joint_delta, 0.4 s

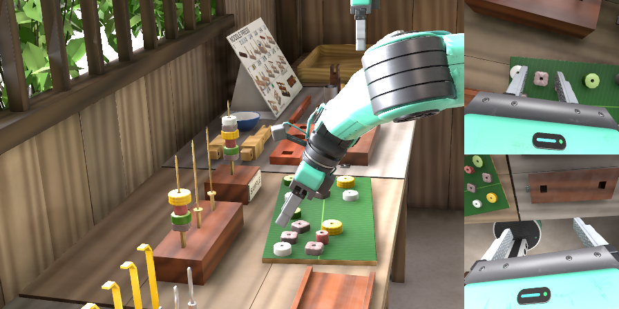R joints 103 73 -86 117 -79 103 -134, 472 -382 310, 0 0 -100, 0 -100 0, 110. L joints 93 34 -117 110 50 -61 -91, 613 128 72, 50 -3 -87, -7 -100 0, 50. Torso joints 599. Camera 476 1330 608, 18 -93 -32, -98 -17 -6

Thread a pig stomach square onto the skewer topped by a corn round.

R499500500500500499500500 L493492495502490499521500
